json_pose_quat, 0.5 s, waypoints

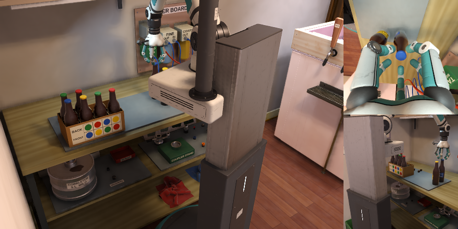R 578 -227 241, 0 0 -100, 49 -87 0, 49, tips 0 -32 146, 31 -10 146, 19 27 146, -19 27 147, -31 -10 147. Base. Camera -579 899 888, 57 -63 -52, -73 -68 1
{"arm": {"position": [0.578, -0.227, 0.241], "rotation": [0.001, -0.967, -0.253, 0.000], "gripper": 0.049, "thumb": [0.000, -0.032, 0.146], "index": [0.031, -0.010, 0.146], "middle": [0.019, 0.027, 0.146], "ring": [-0.019, 0.027, 0.147], "little": [-0.031, -0.010, 0.147]}, "base": [0.000, 0.000, 0.000]}

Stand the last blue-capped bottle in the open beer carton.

{"arm": {"position": [0.577, -0.228, 0.216], "rotation": [0.000, -0.967, -0.253, -0.002], "gripper": 0.031, "thumb": [0.000, -0.022, 0.146], "index": [0.023, -0.008, 0.146], "middle": [0.014, 0.019, 0.146], "ring": [-0.013, 0.019, 0.147], "little": [-0.022, -0.007, 0.147]}}
